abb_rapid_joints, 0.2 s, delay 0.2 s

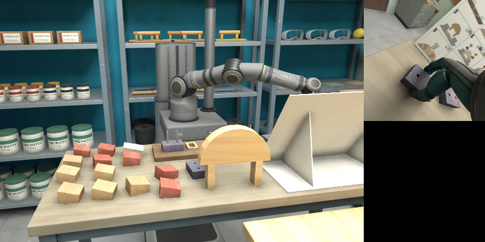R joints -42 66 40 49 -76 65 82, 451 486 21, 0 0 -100, 100 5 0, 48, tips 12 8 104, 18 69 105, 3 69 105. Torso joints 521. Base. Camera 1356 -248 423, -94 17 -30, 18 98 -1
MoveAbsJ [-41.5,65.9,40.0,49.4,-75.6,65.0,82.5], vmax, fine, tool0;
g_MoveTo 48.4;
Set_thumb [12.4,7.6,104.4];
Set_index [17.6,68.6,105.5];
Set_middle [3.3,68.7,105.4];
Set_torso [520.8];
Set_base [0.0,0.0,0.0];

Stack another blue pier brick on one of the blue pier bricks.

MoveAbsJ [-40.5,65.4,42.8,49.5,-77.2,66.7,81.9], vmax, fine, tool0;
g_MoveTo 29.9;
Set_thumb [14.6,36.4,98.5];
Set_index [17.6,49.9,101.5];
Set_middle [3.3,58.3,102.4];
Set_base [0.0,0.1,0.0];
